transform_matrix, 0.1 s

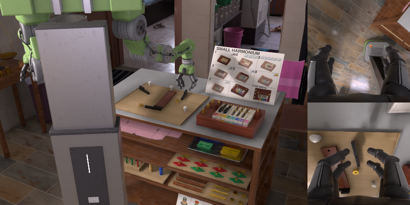R 555 -494 851, -1 0 -100, -50 -87 0, 42, tips 18 -29 147, 18 29 147, -18 29 147, -18 -29 147. L 399 349 1011, 0 0 -100, 0 -100 0, 126, tips 18 74 147, 18 -74 147, -18 -74 147, -18 74 147. Base. Camera -1350 -281 1715, 89 0 -45, -2 -100 -4
right matrix: 0.868 -0.497 -0.013 0.555 -0.497 -0.868 0.003 -0.494 -0.013 0.004 -1.000 0.851; gripper: 0.042; thumb: 0.018 -0.029 0.147; index: 0.018 0.029 0.147; middle: -0.018 0.029 0.147; ring: -0.018 -0.029 0.147
left matrix: 1.000 -0.001 -0.001 0.399 -0.001 -1.000 0.002 0.349 -0.001 -0.002 -1.000 1.011; gripper: 0.126; thumb: 0.018 0.074 0.147; index: 0.018 -0.074 0.147; middle: -0.018 -0.074 0.147; ring: -0.018 0.074 0.147
base: 0.000 0.000 0.000

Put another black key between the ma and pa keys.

right matrix: 0.925 -0.379 -0.003 0.569 -0.379 -0.925 0.005 -0.489 -0.005 -0.003 -1.000 0.847; middle: -0.018 0.030 0.147; ring: -0.018 -0.030 0.147
left matrix: 1.000 -0.001 0.000 0.399 -0.001 -1.000 0.001 0.349 0.000 -0.001 -1.000 1.011
